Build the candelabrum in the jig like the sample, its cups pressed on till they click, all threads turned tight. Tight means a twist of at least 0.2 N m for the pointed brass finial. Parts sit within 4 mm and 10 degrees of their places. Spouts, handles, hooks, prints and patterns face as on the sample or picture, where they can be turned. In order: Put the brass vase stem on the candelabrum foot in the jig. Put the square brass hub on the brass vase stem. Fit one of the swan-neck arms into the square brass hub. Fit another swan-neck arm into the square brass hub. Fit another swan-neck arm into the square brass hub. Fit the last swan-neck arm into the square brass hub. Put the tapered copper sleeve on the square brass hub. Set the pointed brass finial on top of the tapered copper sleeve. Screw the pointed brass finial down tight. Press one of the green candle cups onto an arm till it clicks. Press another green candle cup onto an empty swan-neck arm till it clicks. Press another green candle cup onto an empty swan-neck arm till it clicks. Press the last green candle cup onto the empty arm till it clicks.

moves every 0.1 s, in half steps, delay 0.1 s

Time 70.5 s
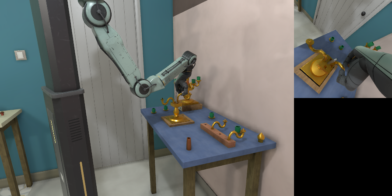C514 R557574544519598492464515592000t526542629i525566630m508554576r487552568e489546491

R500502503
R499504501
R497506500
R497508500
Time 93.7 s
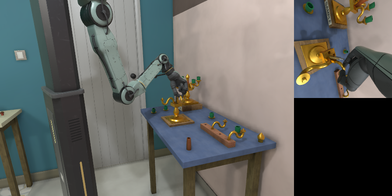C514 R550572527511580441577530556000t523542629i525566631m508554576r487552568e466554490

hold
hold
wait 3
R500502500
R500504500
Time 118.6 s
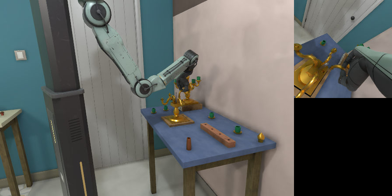C514 R558569549516599505470500595000t521542629i525567631m508554576r487552568e490546490

R497504481491500508500
R497508479490498509500
R497512481491498508500
R496512487494500505500
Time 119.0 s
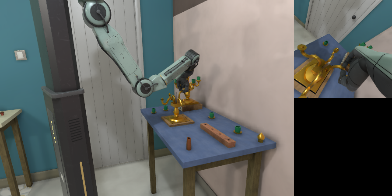C514 R557570545510599499469505595000t521542629i525567631m508554576r487552568e492545490

R497510494497500503500
hold
hold
hold
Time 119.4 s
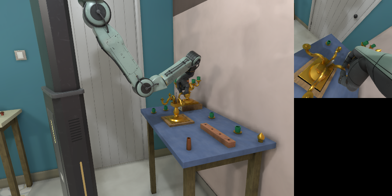C514 R557572544508600497469506595000t521542629i525567631m508554576r487552568e492545490

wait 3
R499500501
R500502503
R500504503
R499506501
R500506500
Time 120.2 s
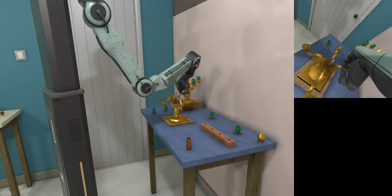C514 R557572544508600497469506595000t521542629i525567631m508554576r487552568e492545490

R500506500
hold
hold
hold
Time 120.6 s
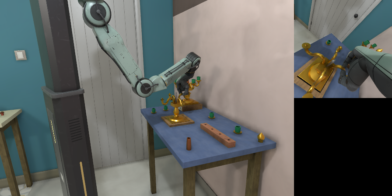C514 R557574544509600497469506595000t521542629i525567631m508554576r487552568e492545490

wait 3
R500504500
R500508500
R500508500
R499508499
R499508499
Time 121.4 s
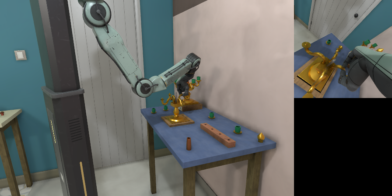C514 R557575544509600497469506595000t521542629i525567631m508554576r487552568e491545490

R500508500
R500506500
hold
hold
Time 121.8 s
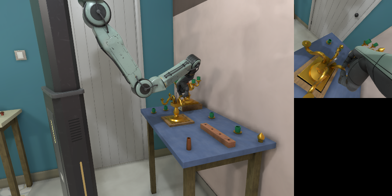C514 R557577544508600497469506595000t521542629i525567631m508554576r487552568e491546489

R500498500
Rt505517491i504484489
R500500500t501506498i501494497
R500504500t500499500i500500501
Ri500501500
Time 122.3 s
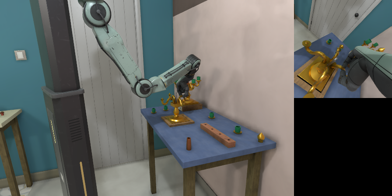C514 R557577544509600497469506595000t522542629i524567631m508554576r487552568e491546489

Rt500499500
Rt500499499i500501499
Rt500497499i500503499
Rt500494499i499508499m500499504r500499503
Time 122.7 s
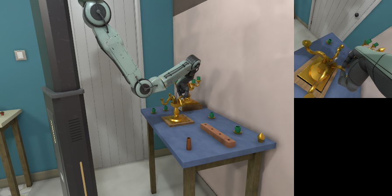C514 R557577544509600497469506595003t521540629i524569631m508554576r487552568e491546489

Rt500497500i499506500m500499507r500497507
R500494500t501500500i500502500m500500507r500497508
R499470499499502501500t501498500i500503500m500500507r500499507
R498448491500506503500t500494501i499506500m500500507r500500505
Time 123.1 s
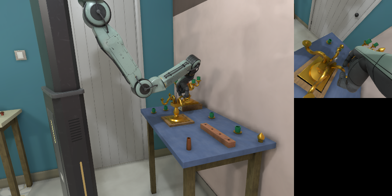C514 R557577544509600497469506595009t522536629i524575631m508553582r487549574e491546489

R503456459500524508500t500490502i499509500r500500503
R509478424499540514500t500489502i499510500
R511496408499548517500t500493499
R512506404499550517500t500497499i499504500
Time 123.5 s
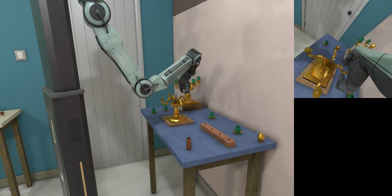C514 R557568535502600495486505599023t522527630i523584631m508553589r487549579e491546486

R512514404502548517500t500500499m500500501
R510518404503548519500
R506520400503548519500
R504520398505548517500
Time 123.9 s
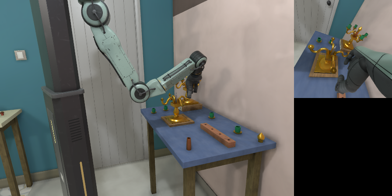C514 R559571514487599500523503597027t522524629i522588631m508553590r487549579e487549476

R500522397509548516500
R496524395509546516500
R492528393512546516500
R489528391514546515500
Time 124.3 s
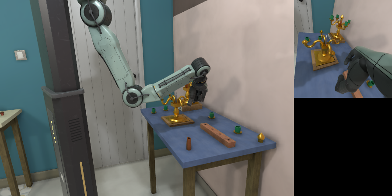C514 R559576492476596514556503583027t522524629i522588631m508553590r487549579e480552467

R483530390514544515500
R482532392515544513500
R478534393516544512500
R473534394517542509500
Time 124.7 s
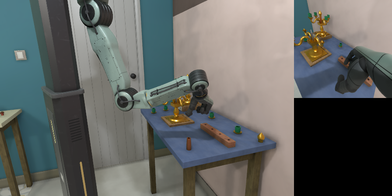C514 R555583465474589537584502555027t522524629i522588631m508553590r487549579e471554458

R470536394518542508500
R469538398520544506500
R466542407520542504500
R466546422515538502500
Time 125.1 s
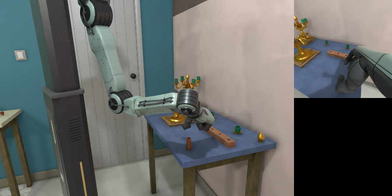C514 R550589445483581556596501528027t522524629i522588631m508553590r487549579e466555455

R472546455513530502500
R482538489508518500500
R491524505503508500500
R498512510
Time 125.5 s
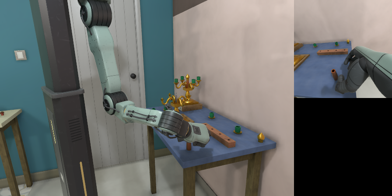C514 R545598435497574567600500505027t522524629i522588631m508553590r487549579e460556456

R500504506
hold
R500500500
hold
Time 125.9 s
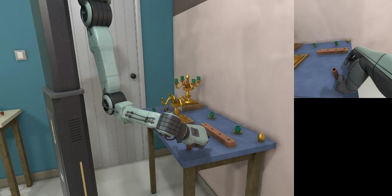C514 R545600436497574567600500504027t522524629i522588631m508553590r487549579e459556457

hold
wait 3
R500514524t500504500i500496500
R501526545t500505500i500495500
R498528551t500505500i501495500
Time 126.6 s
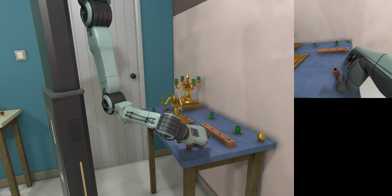C514 R545603441497574567600500504022t522527629i522585631m508553590r487549579e457557460

R497522541499502499500t500503500i501495500
R498514524t500502500i501495500
Rt500502500i500495500
Rt500503500i500495500
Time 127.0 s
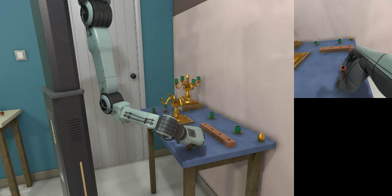C514 R544606447498575567600500503016t522531629i523579631m508553590r487549579e454557463

Rt500503500i500495500
Rt500504500i501495500
Rt500504500i501495500
Rt500504500i501495500
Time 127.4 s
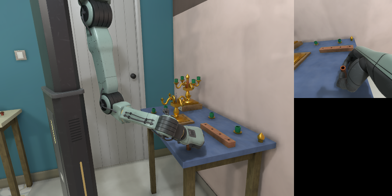C514 R544606447498574567600500503008t522535629i524573631m508553590r487549579e454557463

Rt500503500i500498500
Rt500503498i500496498m500500499r500500499
Rt501508496i502491495m500499496r500500497
Rt502512494i503487493r500500496
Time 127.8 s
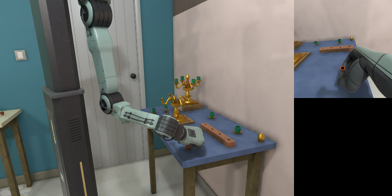C514 R544606447498574567600500503006t522536629i524571631m508553588r487549578e454557463

Rm500500496
Rt501514494i502486492m500500496r500500497
Rm500500496r500500497
R501496501m500500496r500500497
